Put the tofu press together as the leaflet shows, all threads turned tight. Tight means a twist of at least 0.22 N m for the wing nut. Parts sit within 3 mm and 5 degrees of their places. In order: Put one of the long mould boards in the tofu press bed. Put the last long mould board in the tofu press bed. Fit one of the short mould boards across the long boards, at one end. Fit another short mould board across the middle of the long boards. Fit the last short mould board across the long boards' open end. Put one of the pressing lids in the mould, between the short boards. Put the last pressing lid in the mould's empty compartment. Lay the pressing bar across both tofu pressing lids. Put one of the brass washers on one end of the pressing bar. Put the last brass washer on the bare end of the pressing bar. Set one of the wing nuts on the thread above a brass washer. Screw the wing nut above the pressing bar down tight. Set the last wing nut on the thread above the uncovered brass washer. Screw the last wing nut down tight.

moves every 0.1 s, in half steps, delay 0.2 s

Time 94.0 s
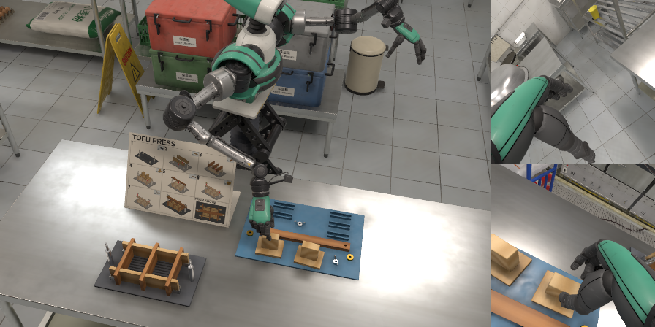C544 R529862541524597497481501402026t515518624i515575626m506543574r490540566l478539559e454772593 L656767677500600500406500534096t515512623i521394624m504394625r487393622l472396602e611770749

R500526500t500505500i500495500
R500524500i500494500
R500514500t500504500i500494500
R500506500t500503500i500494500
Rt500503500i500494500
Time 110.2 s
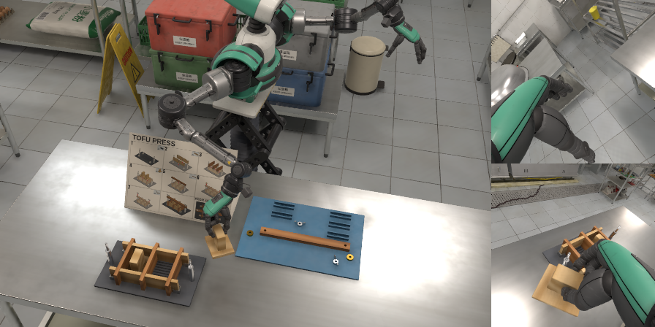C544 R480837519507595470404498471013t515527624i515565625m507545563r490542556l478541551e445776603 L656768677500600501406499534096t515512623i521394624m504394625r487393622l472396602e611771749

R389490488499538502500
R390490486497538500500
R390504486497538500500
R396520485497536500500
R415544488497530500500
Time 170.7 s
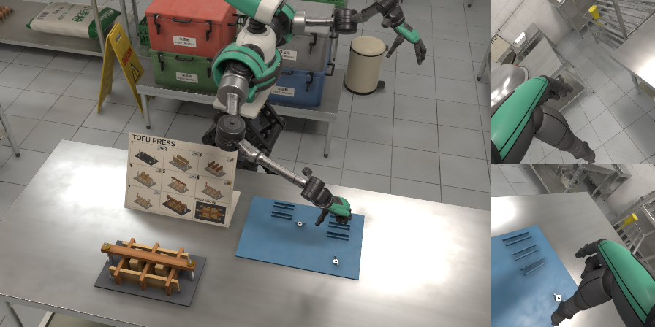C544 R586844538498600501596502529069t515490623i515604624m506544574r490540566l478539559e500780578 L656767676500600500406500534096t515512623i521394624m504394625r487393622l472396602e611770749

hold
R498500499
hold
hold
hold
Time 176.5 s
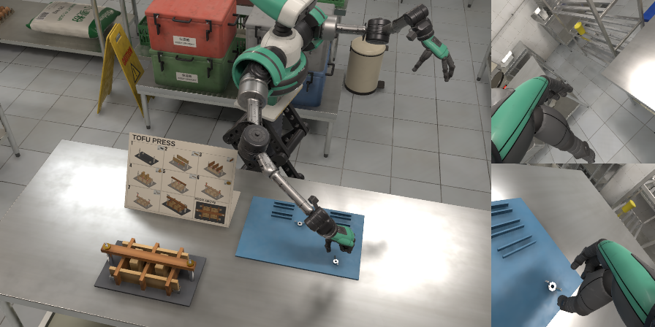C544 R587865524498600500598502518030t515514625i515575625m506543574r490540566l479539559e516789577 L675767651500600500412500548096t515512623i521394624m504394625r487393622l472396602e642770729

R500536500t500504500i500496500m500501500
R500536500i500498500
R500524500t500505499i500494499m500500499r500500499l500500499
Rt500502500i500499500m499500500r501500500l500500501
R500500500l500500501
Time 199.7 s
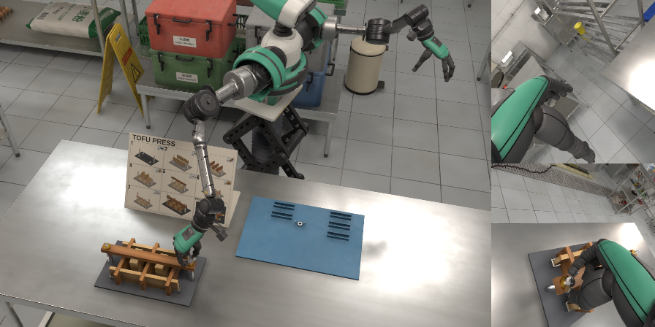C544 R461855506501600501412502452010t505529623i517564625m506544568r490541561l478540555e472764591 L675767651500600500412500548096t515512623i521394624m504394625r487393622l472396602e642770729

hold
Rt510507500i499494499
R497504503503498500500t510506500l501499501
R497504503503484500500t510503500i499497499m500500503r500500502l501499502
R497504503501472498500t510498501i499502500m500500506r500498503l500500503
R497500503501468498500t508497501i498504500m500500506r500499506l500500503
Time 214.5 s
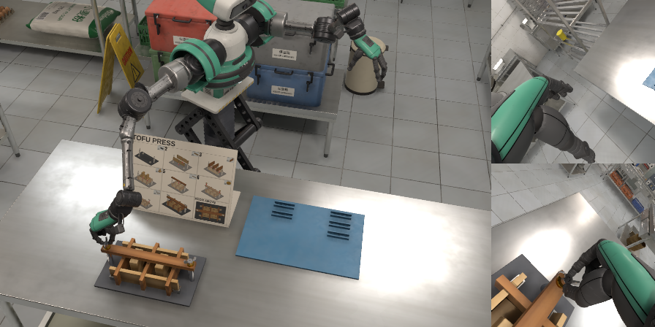C544 R389854524499600501400499495006t515532625i515562626m507544567r490542560l478540554e415770602 L615767650500600500417500556096t515512623i521394624m504394625r487393622l472396602e589770731

Rt501504499i501496499
Rt500500501i500501500
Rt500499500
Rt500498500i500502500
R500500500t500498500i500502500
Rt500497500i499503500
Rt500493500i499508499m500500502r500500502l500500502
Rt500495500i499506499r500499504
Ri500504500m500500502r500499505
Rm500500502r500499503l500500502
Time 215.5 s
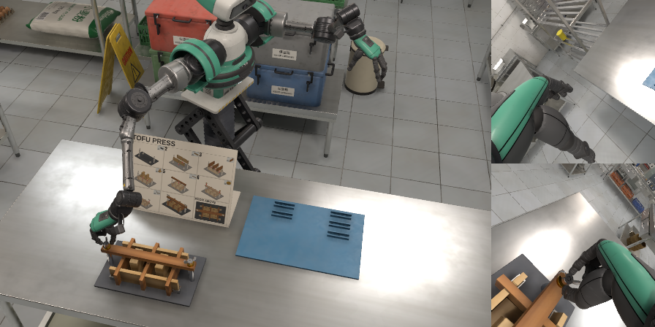C544 R389854523499600501400499495015t515526624i515568626m507544568r490541561l478540555e415770602 L615767650500600500417500556096t515512623i521394624m504394625r487393622l472396602e589770731

R504496508500496500500t500497500i500502500r500500502
R511492522498490499500m499500502
R522490530498486499500t500496500i500503500m499500502l501499502
R535492530500484500500t500496500i500503500m500500502
R543496520500484500500t501496500i500504500m500500502
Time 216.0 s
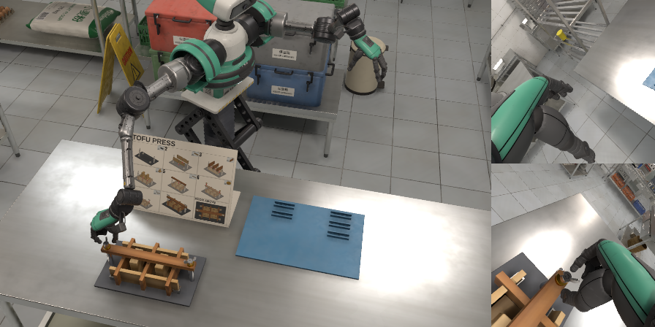C544 R391853526499600501400499490020t514523624i515572626m506544571r490541565l478540558e411766606 L615767650500600501417500556096t515512623i521394624m504394625r487393622l472396602e589770731

R546500506500484500500t501496500i500503500
R542500493500484500500t500496500i500501500m500499501
R536500481501482498500t500496500i500501499
R523500472501482498500
R506500467500484500500i501498500
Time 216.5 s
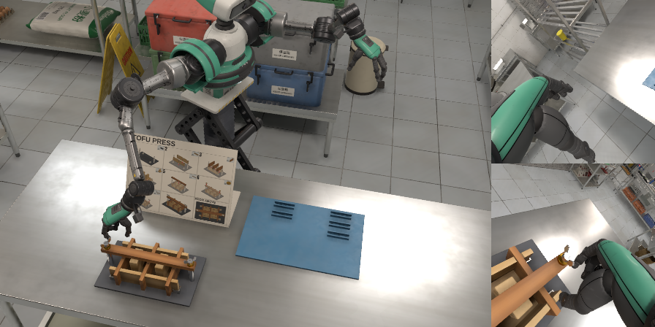C544 R401852528498600501403499476030t515517624i514581626m506544574r490541566l479539559e409764607 L615767650500600500417500556096t515512623i521394624m504394625r487393622l472396602e589770731

R490500468500484500500i502497500
R476500473500484500500i502497500
R463502485500484500500
R457502499498484499500
R457500514498484499500i500503501
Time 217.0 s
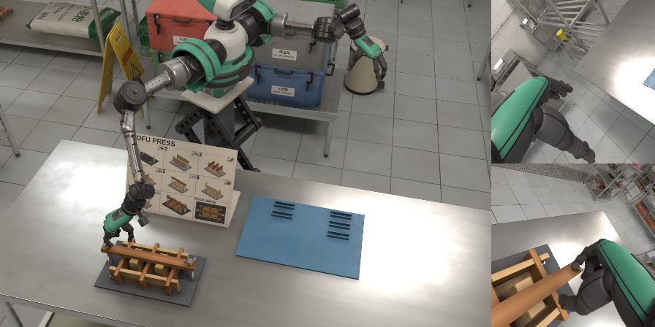C544 R400852521499600501407499463030t515515624i515576625m506543574r490541566l479539559e411766606 L616767650500600500417500556096t515512623i521394624m504394625r487393622l472396602e589770731

R463500529500484500500i500504501
R473500540500484500500i500505501
R486500546500484500500
R502500545500484500500i498503500e475474534
R517498539500484500500
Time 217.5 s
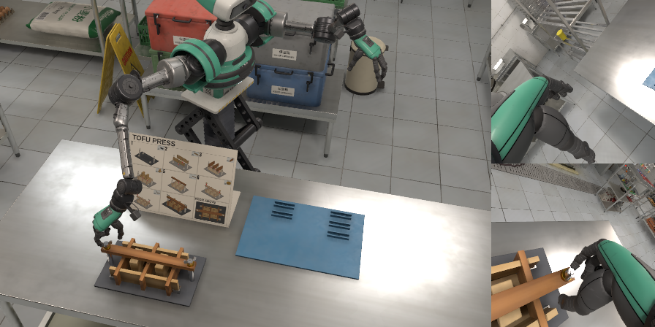C544 R392853528499600501415500448033t515515624i517581626m506543574r490541566l479539559e405759612 L615767650500600500417500556096t515512623i521394624m504394625r487393622l472396602e589770731

R527498527500484500500i498498499
R536498513500484500500i499496499
R537500499500484500500i500494499
R533500485500484500500i501493500
R521500474501484498500
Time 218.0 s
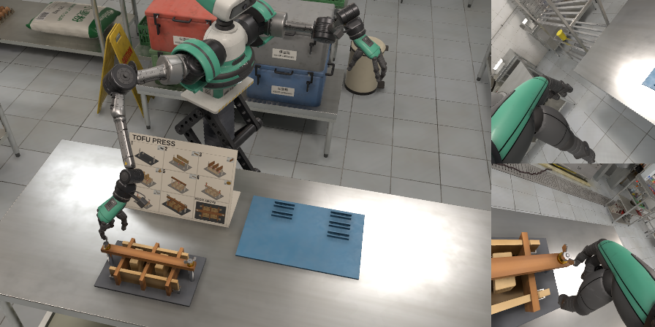C544 R397853533499600501422499437034t515514624i514584625m506543574r490541566l479539559e402755617 L615767650500600500417500556096t515512623i521394624m504394625r487393622l472396602e589770731

R508500465501484498500i501495500
R492500465500484500500i501498500
R480502468500484500500
R466502478500484500500i501503501
R458502492500484500500i501505501
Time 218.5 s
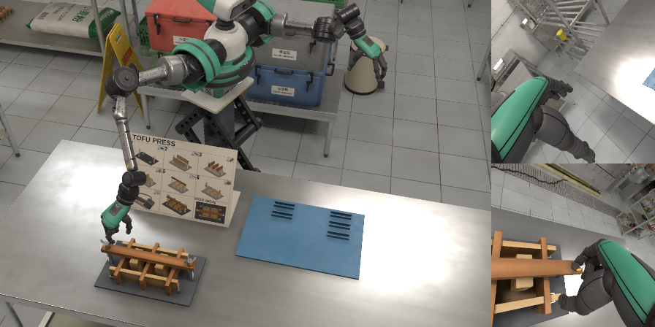C544 R399853526499600501433500426029t515514624i515574625m506543574r490541566l479539559e404758614 L616767650500600500417500556096t515512623i521394624m504394625r487393622l472396602e589770731

R457500506500484500500i500506501
R458500520500484500500i500506500
R466500532500484500500i499505500
R477500541500484500500i498504500
R492500545500484500500
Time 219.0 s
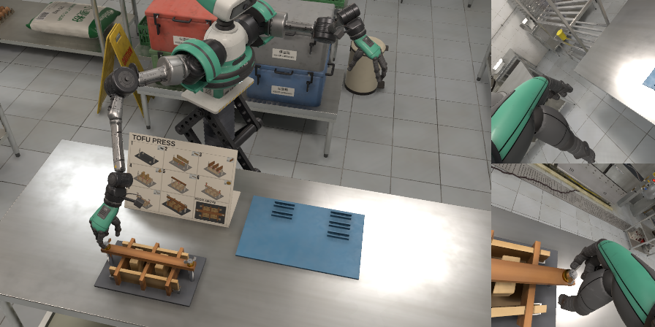C544 R390853527499600501444500417032t515515624i517580626m506543574r490541566l479539559e402756617 L616767650500600500417500556096t515512623i521394624m504394625r487393622l472396602e589770731

R507498542500486500500
R520498532500486500500i499497499
R532498518500484500500i500495499
R536500503501484498500i500494500
R533500491501484498500i501494500
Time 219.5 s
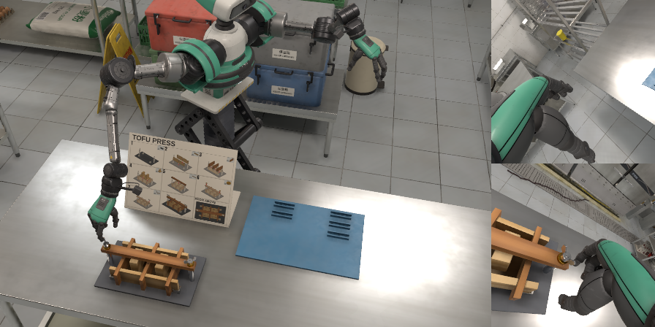C544 R391853536498600501455500411034t515514624i514584625m506543574r490541566l479539559e399751623 L615767650500600500417500556096t515512623i521394624m504394625r487393622l472396602e589770731

R526500477500484500500i501494500
R515500469500482500500i502495500
R503502464501482498500
R486504466501482498500i501501500
R471504472500484500500i501503500
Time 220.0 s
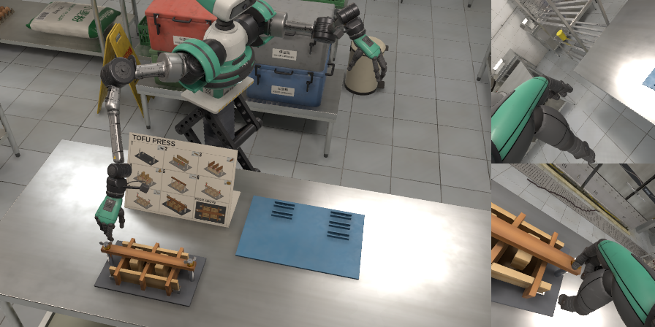C544 R397853531498600501468500405030t515514624i515575625m506543574r490541566l479539559e401752619 L615767650500600500417500556096t515512623i521394624m504394625r487393622l472396602e589770731

R459500480500484500500i500505501
R455498495500484500500i500506501
R456498510500482500500i499506500
R461498525500484500500i499505500
R472498534500484500500i498504500
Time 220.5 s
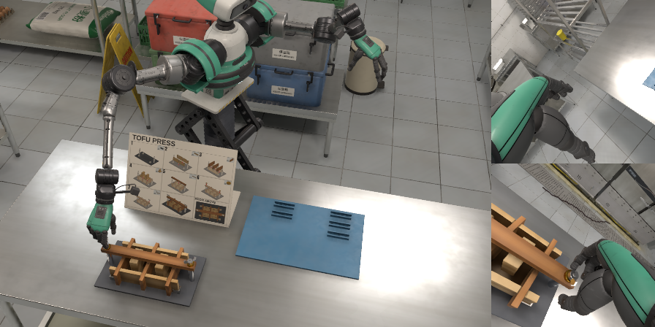C544 R389853527499600501484501401031t515515624i517578626m506543574r490541566l479539559e398759621 L616767650500600500417500556096t515512623i521394624m504394625r487393622l472396602e589770731

R486500540500484500500i498500500
R500500541500484500500
R514500537500484500500i499495500
R525498526502482501500i500493500
R534498509502482501500i501492500
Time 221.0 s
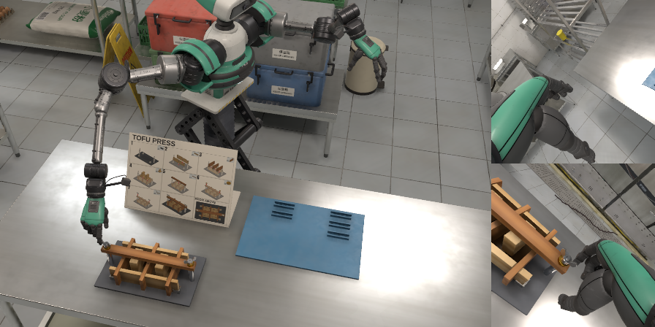C544 R385853535499600500496500400035t515514624i514586625m506543574r490541566l479539559e392761631 L615767650500600500417500556096t515512623i521394624m504394625r487393622l472396602e589770731

R538498495500482500500i502493500
R531500481501484498500
R521500468501484498500
R505500463500484500500
R490500461500484500500i501503500
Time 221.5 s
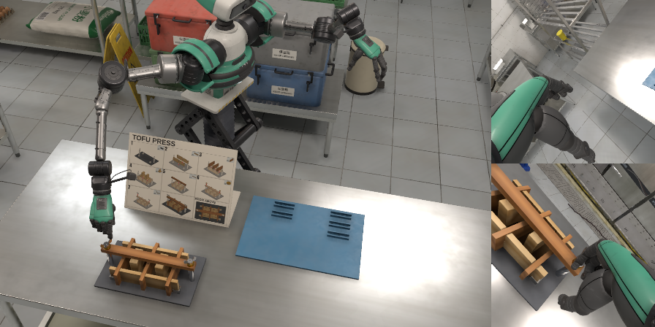C544 R393853534498600501512501401030t515514624i515575625m506543574r490541566l479539559e391766630 L615767650500600500417500556096t515512623i521394624m504394625r487393622l472396602e589770731

R475498464500484500500i500504500
R466498472498484499500i500505500
R457498486497484500500i499506500
R456498500499484502500i499506500
R456500516500484500500i498505500
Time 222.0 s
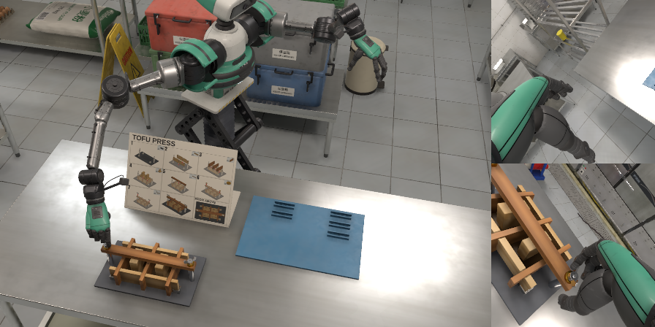C544 R389854526499600501525501403030t515515624i516576625m506543574r490541566l479539559e394778626 L616767650500600500417500556096t515512623i521394624m504394625r487393622l472396602e589770731

R465500528500484500500
R477500535500484500500i499499500
R493500538499484502500i499496500
R508500535500484500500i500494500
R521500525502484501500i500492500
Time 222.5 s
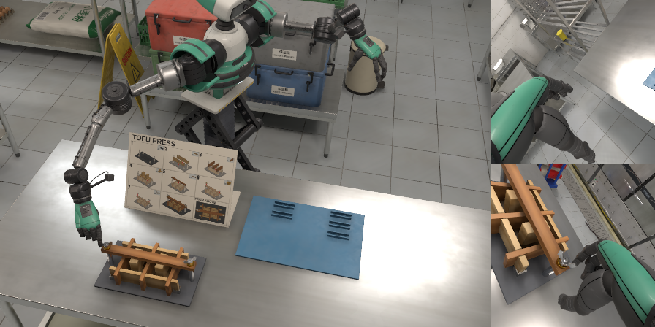C544 R381854532498600500540501408035t515514624i514586625m506543574r490541566l479539559e392782629 L615767650500600500417500556096t515512623i521394624m504394625r487393622l472396602e589770731

R523498513502488501500i502491500
R516500505
Ri503494500
R506500502501498498500
Ri501500501
